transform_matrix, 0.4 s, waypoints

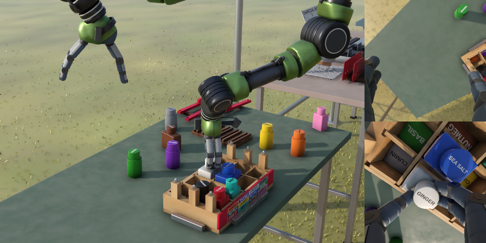R 460 -65 873, -3 2 -100, -32 95 3, 26, tips 0 -22 144, 12 21 147, -12 21 146. L 737 89 1164, 17 -2 -99, -92 -36 -15, 126, tips 0 75 145, 12 -74 147, -12 -74 147. Base. Camera 310 1200 1529, 17 -91 -39, -98 -18 -1
right matrix: -0.947 -0.321 -0.027 0.460 -0.321 0.947 0.018 -0.065 0.019 0.026 -0.999 0.873; gripper: 0.026; thumb: 0.000 -0.022 0.144; index: 0.012 0.021 0.147; middle: -0.012 0.021 0.146
left matrix: 0.348 -0.922 0.168 0.737 -0.934 -0.357 -0.025 0.089 0.083 -0.149 -0.985 1.164; gripper: 0.126; thumb: 0.000 0.075 0.145; index: 0.012 -0.074 0.147; middle: -0.012 -0.074 0.147
base: 0.000 0.000 0.000

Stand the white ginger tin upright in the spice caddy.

right matrix: -0.947 -0.321 -0.026 0.460 -0.321 0.947 0.019 -0.066 0.018 0.026 -0.999 0.877; gripper: 0.032; thumb: 0.000 -0.026 0.145; index: 0.012 0.024 0.147; middle: -0.012 0.025 0.146
left matrix: 0.343 -0.925 0.161 0.736 -0.936 -0.351 -0.021 0.088 0.076 -0.144 -0.987 1.164
base: 0.000 0.000 0.001
